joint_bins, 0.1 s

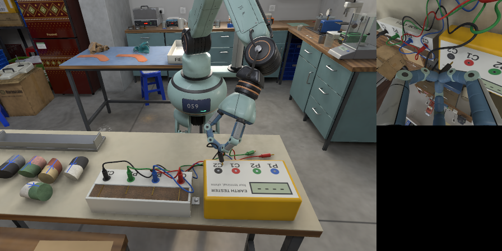R joints -19 33 87 -51 45 -15, 625 75 154, 43 -40 -81, 43 88 -21, 1, tips 0 -10 133, 5 3 131, -9 5 133. Torso joints 281. Base. Camera 1052 30 516, -83 -6 -56, -6 100 -3

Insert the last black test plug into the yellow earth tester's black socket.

125 130 125 122 136 131 0 128 128 128 128 128 128 128 128 128 128 128 128 128
